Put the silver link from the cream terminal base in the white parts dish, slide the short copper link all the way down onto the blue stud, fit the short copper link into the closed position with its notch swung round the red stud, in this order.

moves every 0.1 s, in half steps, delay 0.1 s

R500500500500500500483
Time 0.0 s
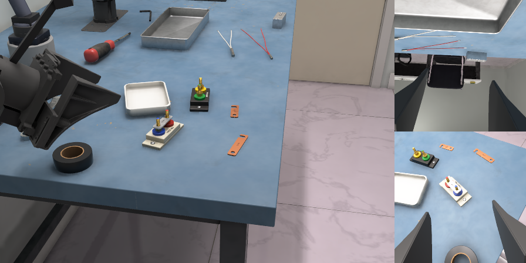C530 R469572402567564537553494415075 L497573561572567481536487592075

R500500500480482490500
R500500500452454473500
R500500500420426455500
R502498496399404443500
R502498496385392435500
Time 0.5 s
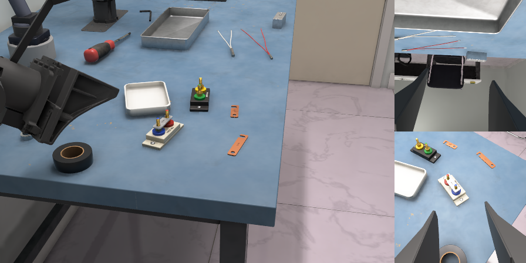C530 R469572402567564537567469433058 L497573561572567481536487592075

R500500498379384431500
R498504498375382431500
R496506496375380431500
R476528502391400443500
R444560507416428463500
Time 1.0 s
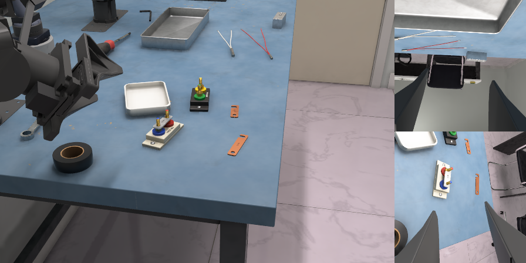C530 R468573403567564538560423523058 L497573561572567481536487592075

R434576511434458481500
R444578515442478497500
R478560506440490503500
R518536490432494503500
R544518484428498503500
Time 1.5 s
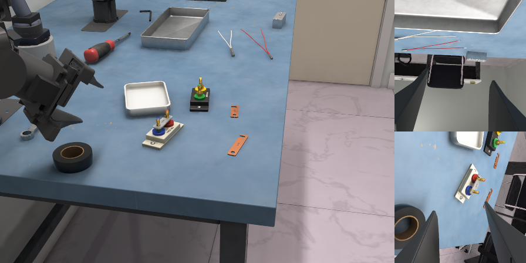C530 R461582409564571529553432551058 L497573561572567481536487592075

R556508485430502503500
R562498483430506503500
R568484479432510499500
R570484481434512499500
R570492485436512503500
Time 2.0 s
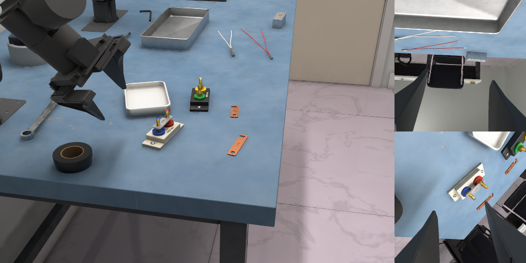C530 R472582412561579504548459578058 L497573561572567481536487592075

R570496487436510503500
R572492489436508501500
R572490491438508499500
R570490495442506495500
R564492501452504493500
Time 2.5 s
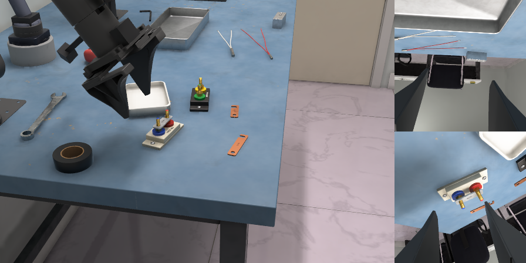C530 R480585417557581483545487588058 L497573561572567481536487592075

R554496503464504494500
R546496501476504494500
R538492496486504492500
R532486494
hold
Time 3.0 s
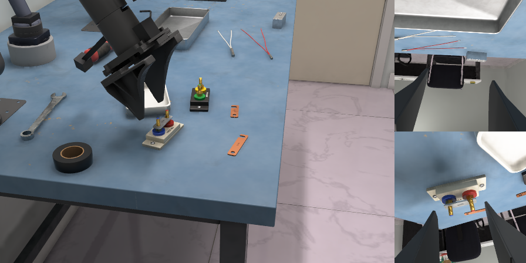C530 R484587418555579473544500590058 L497573561572567481536487592075

R526484498496502490500
hold
hold
R530488490494502490500
R540492476490502490500
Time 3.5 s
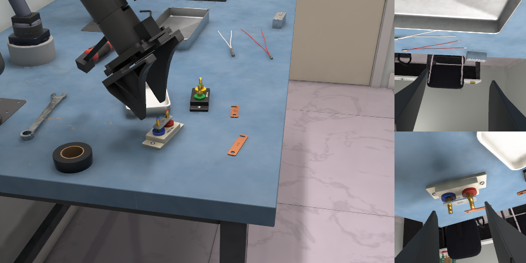C530 R485587418556578472544500590058 L497573561572567481536487592075

R546498469486502490500
R548504469486500492500
R542506474488500494500
R534504480490500496500
R528502484
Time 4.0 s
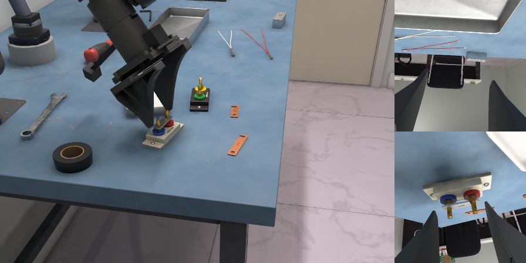C530 R488590415556577469544504590058 L497573561572567481536487592075

hold
hold
hold
hold
hold
R518490490496502496495
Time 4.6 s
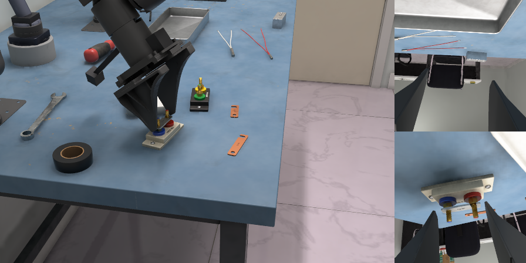C530 R489591415556577469544505590058 L497573561572567481536487592075

hold
R518492490496502496495
R518490490496502496495
R518490490496502496495
R518490490496502496495
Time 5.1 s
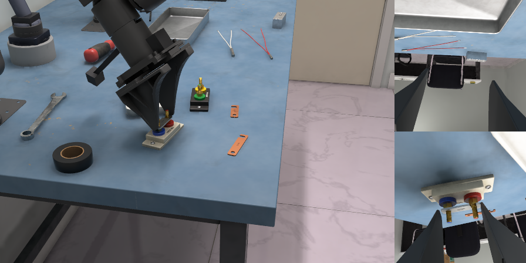C530 R489591415556577469544505590046 L497573561572567481536487592075

R518490488496502496495
hold
hold
R516490486494502496495
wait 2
R510484488496502496500
R504478490
R500476490496502498500
R498472490496502500500
R496466490
R494458490
R494450490496502500500
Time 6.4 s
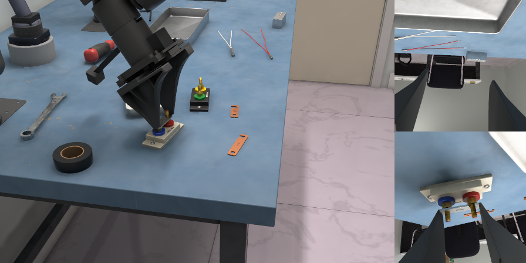C530 R489589415556577469543504590044 L497573561572567481536487592075

R494446490
R496444490496502500500
R498448490496502498500
R500458490
hold
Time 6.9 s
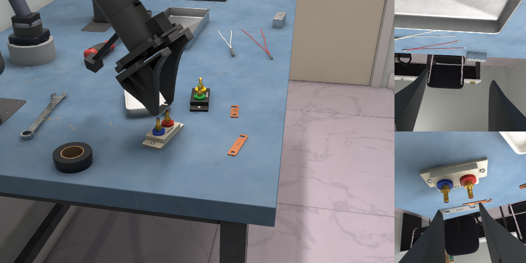C530 R489584415556577469543504590044 L497573561572567481536487592075

R498474490
hold
R498476492
R492486500496502500500
R482496512498502502500
R474496532498500504500
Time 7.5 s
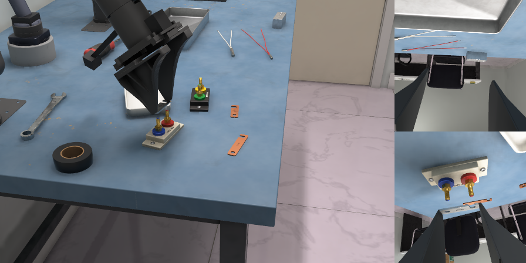C530 R488584416555578469543505590044 L497573561572567481536487592075

R465494554500498502500
R459494582500494502500
R457498602500490502500
R465516614502484500500
R475534616504480498500
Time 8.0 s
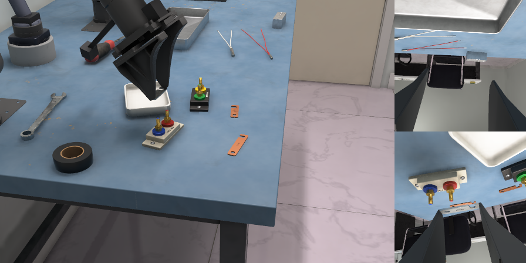C530 R486582433559577476534503594044 L497573561572567481536487592075

R479554594502480498500
R487566570502484496500
R496570544500488496500
R498568524498494498500
R500554512498498498500
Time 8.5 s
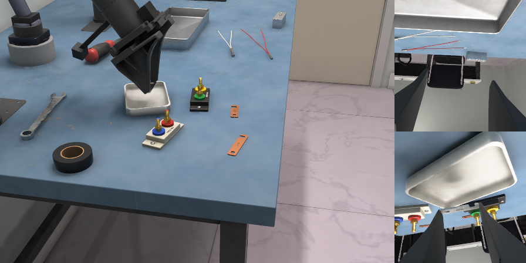C530 R481593446560579485521504598044 L497573561572567481536487592075

R502536506498500498500
R504522504
R504516502
R500514500
hold
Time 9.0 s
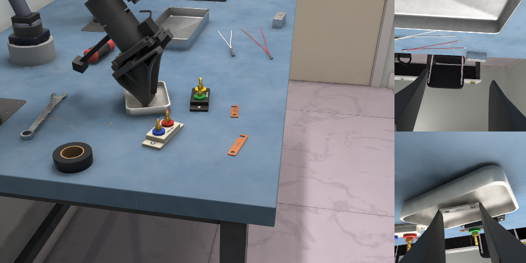C530 R481596447560579485520504598044 L497573561572567481536487592075

R498514498498502500500
hold
R496514498498502500512
hold
hold
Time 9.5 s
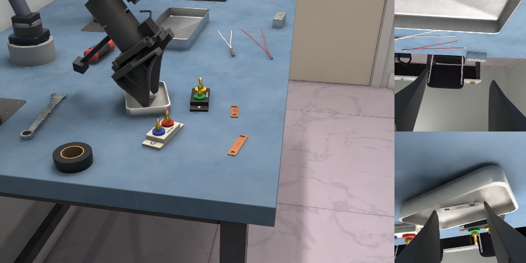C530 R481596447560578485520503598056 L497573561572567481536487592075

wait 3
R496498498500500502500
R494482498502496504500
R492464496500494508500
R492446494500492510500
R508426494500488512500
R530416492500486512500
R562422489500486510500
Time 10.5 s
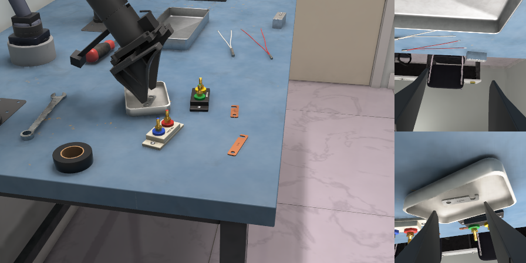C530 R482591446558580486518504598056 L497573561572567481536487592075

R588436485502484508500
R608466479
R620488473500484512500
R632500473500486508500
R640506476502486500500
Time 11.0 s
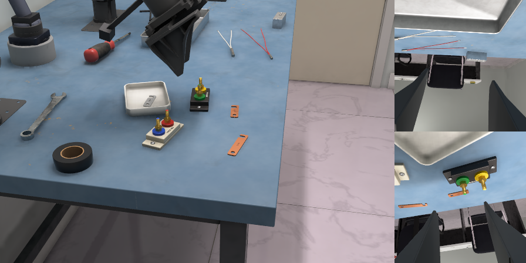C530 R505579441559580489514503599056 L497573561572567481536487592075

R622526481
R598550485
R572558491
R554554497
R542534498502494496500
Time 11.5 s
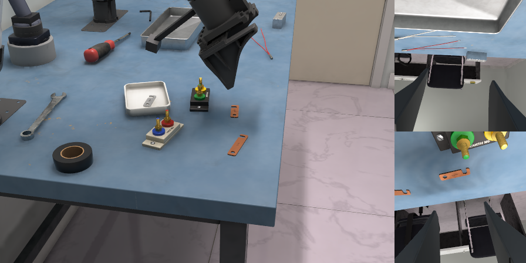C530 R519586437557582491511504599056 L497573561572567481536487592075

R536514500502494494500
hold
hold
R526498502
hold
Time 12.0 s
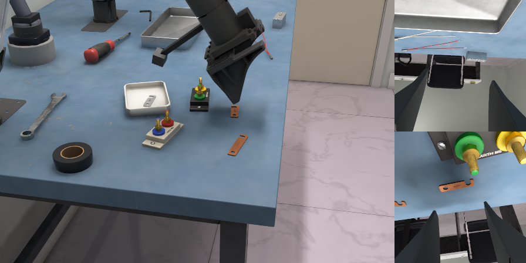C530 R521590437557582491510504599056 L497573561572567481536487592075

R524500502
R524510502502498496500
R522522502502498498500
R522534502502498502500
R520540502502498504500
R518538502
R518528500502498502500
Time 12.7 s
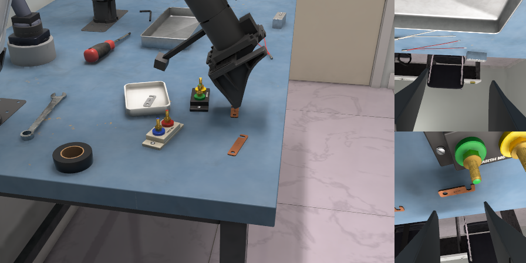C530 R521594437554584491510504599056 L497573561572567481536487592075

R518522500502498500500
R516524500502498500500
R516522500
hold
hold
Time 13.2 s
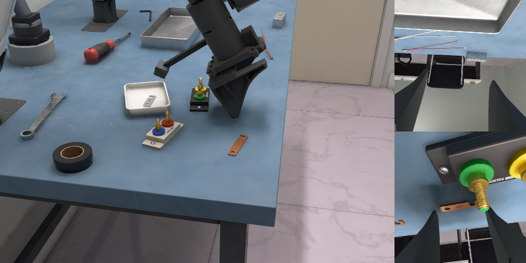C530 R520598437552585491509505599056 L497573561572567481536487592075

R516514500502498498495
hold
hold
R516512500502498498495
hold
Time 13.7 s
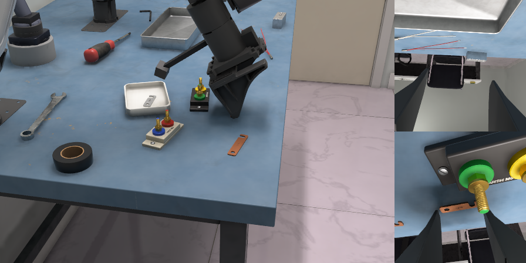C530 R521598437552585491509504599046 L497573561572567481536487592075

R514512500502498500495
hold
R514512500502498500495
hold
hold
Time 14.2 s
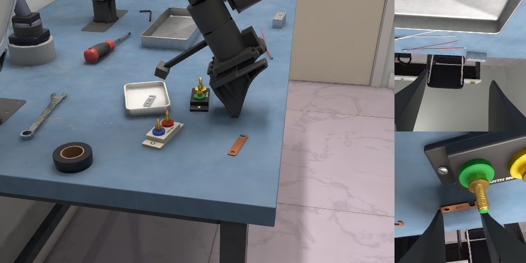C530 R521598437552585491509504599044 L497573561572567481536487592075

R506492502500502498500
R496472504498506500500
R488456502498516500500
R478438494498526502500
R474412478498540500500
R472390466498550496500
R461390452498558492500
R441406441498564492500
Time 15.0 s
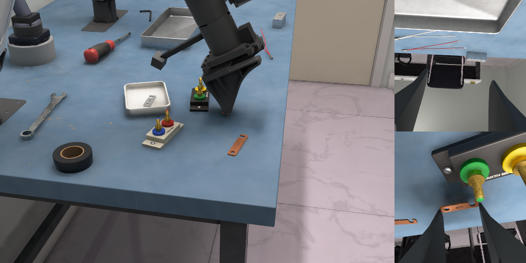C530 R517591435548586483524505597044 L497573561572567481536487592075

R419434433498564494500
R401462423498566498500
R383488419498564502500
R379500419498562504500
R385502423498560502500
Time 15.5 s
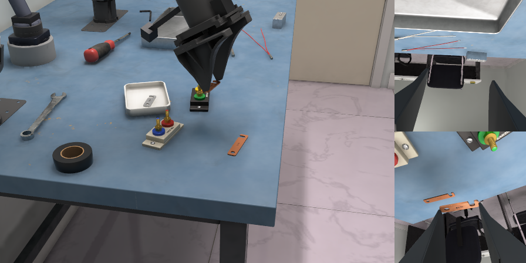C530 R503582424542584467557503582044 L497573561572567481536487592075

R401500429498554500500
R429500441498544494500
R456502456498534490500
R474504472
R488502484
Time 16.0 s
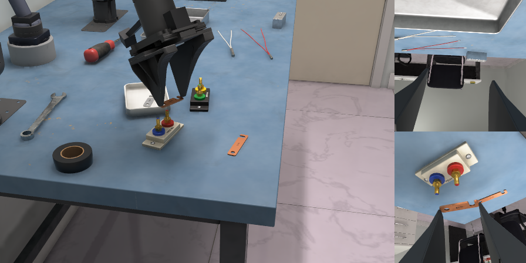C530 R490583415534584458575503566044 L497573561572567481536487592075

hold
hold
hold
R506506496506500496500
R506524502512496502500
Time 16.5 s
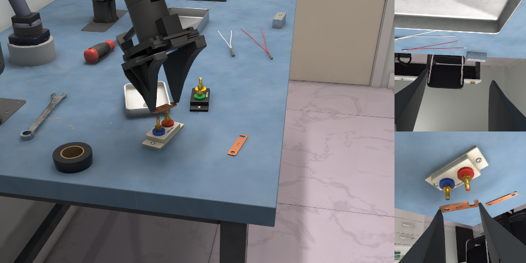C530 R489584414533584458576503565044 L497573561572567481536487592075

R506530502512496506500
R504534504
hold
hold
hold
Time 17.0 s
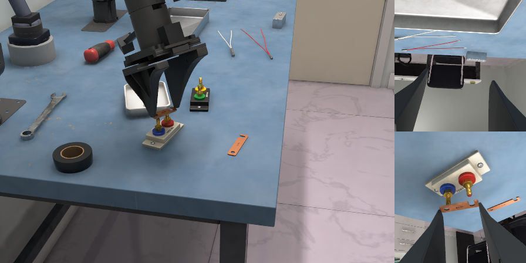C530 R490587414531587462575502566044 L497573561572567481536487592075

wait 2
R504514498
R506516496502500500500
R506518496502500502500
R504522496
R506522498
R508520498
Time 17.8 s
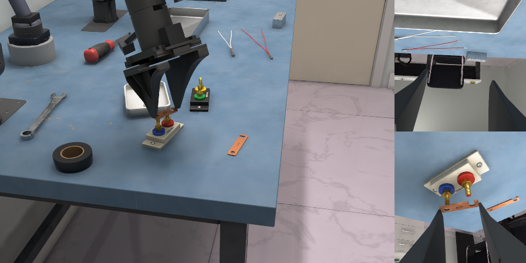C530 R490587414531587462575502566044 L497573561572567481536487592075

R500520500502500504500
R492522500502500508500
R488522500
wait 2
R482524510502498512500
R476528518504496516500
R468534522506496520500
R462540522508496522500
R462538520508496522500
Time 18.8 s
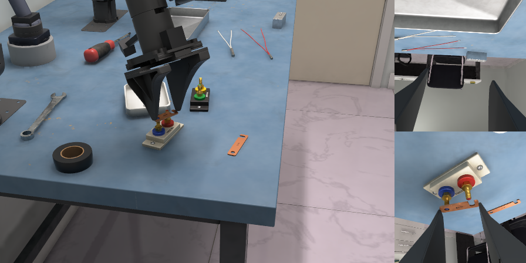C530 R490588415530587462575503566044 L497573561572567481536487592075

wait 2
R484518510502498506500
R504504502496500494500
R510504500494500488500
R510508500492500486500
R508510500
R504508502
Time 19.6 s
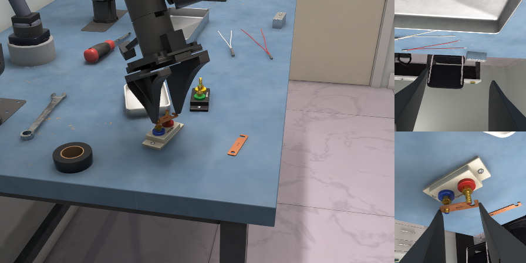C530 R490590415532586461575503566044 L497573561572567481536487592075

R504504502
R504500502498500492500
R504500502498500494500
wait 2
R506496502500484494500
R508494504502466494500
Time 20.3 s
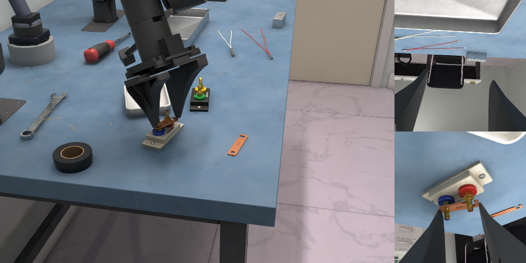C530 R490591415533585460575502567044 L497573561572567481536487592075

R508494506502450494500
R506494510502440496500
R504494510500436496500
R502496510500436496500
R500496508500446496500
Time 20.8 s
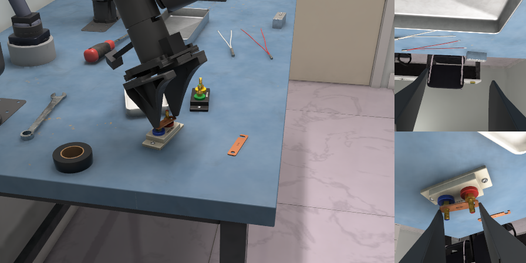C530 R490591415541585468557503582044 L497573561572567481536487592075

R498500504500458498500
R494516504502472502500
R490532502502482508500
R490536502504488510500
hold
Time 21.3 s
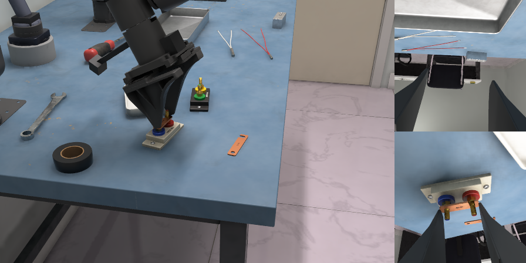C530 R489591416545586477540504592044 L497573561572567481536487592075

hold
R496516502500496504514
R500500502500500500500
R502498502
R502496502500500498500
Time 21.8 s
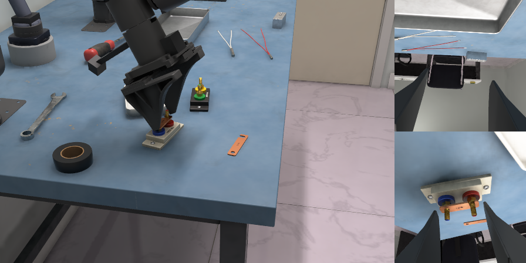C530 R489591416545586477540504592058 L497573561572567481536487592075

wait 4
R496482502498502498500
R488466502496504500500
R468452504494506500500
R446438505490506498500
R436414509488506486500
R432402513486506478500
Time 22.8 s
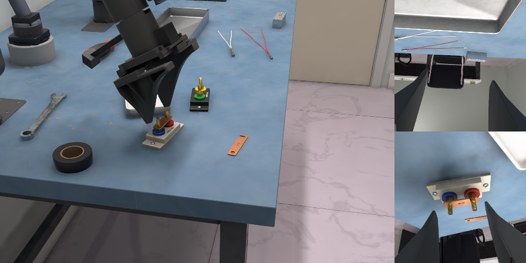C530 R486584417548584474540505591058 L497573561572567481536487592075

R434418515488504478500
R442444513490502486500
R456478506494504496500
R466502500496504504500
hold
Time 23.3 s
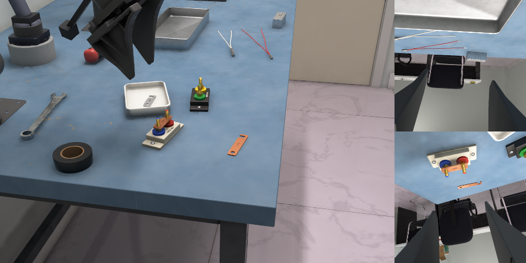C530 R480570420561574471540502592058 L497573561572567481536487592075

hold
R478512498
hold
R480510498
hold
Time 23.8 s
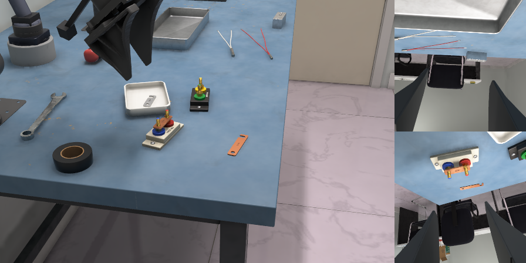C530 R480570420560575471541503591058 L497573561572567481536487592075

hold
hold
hold
hold
hold
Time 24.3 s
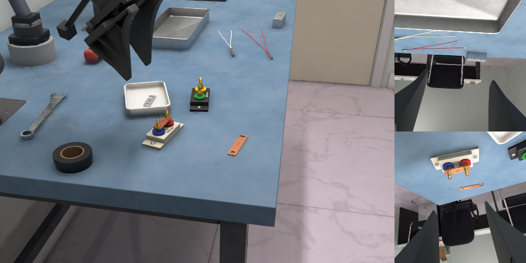C530 R480571420560575471541503591058 L497573561572567481536487592075

done
